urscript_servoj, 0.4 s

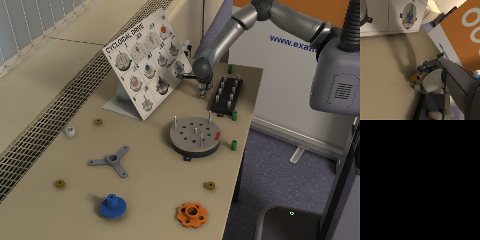R joints 114 9 37 84 105 81 -30, 517 -122 19, 0 0 -100, -2 -100 0, 19, tips 13 23 104, 20 55 105, 6 54 105, -8 34 55. Torso joints 755. Base. Camera 242 1171 903, 22 -76 -61, -96 -28 0
servoj([1.9918, 0.1535, 0.6442, 1.4656, 1.8329, 1.4095, -0.5241])
rq_move(196)
set_thumb([0.013, 0.023, 0.104])
set_index([0.020, 0.055, 0.105])
set_middle([0.006, 0.054, 0.105])
set_ring([-0.008, 0.034, 0.055])
set_torso([0.755])
set_base([0.000, 0.000, 0.0000])

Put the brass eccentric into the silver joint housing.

servoj([2.0037, 0.1572, 0.6477, 1.4727, 1.8369, 1.4161, -0.5270])
rq_move(250)
set_thumb([0.013, 0.028, 0.103])
set_index([0.020, 0.053, 0.105])
set_middle([0.005, 0.052, 0.104])
set_ring([-0.008, 0.034, 0.051])
set_base([0.000, 0.000, -0.0003])
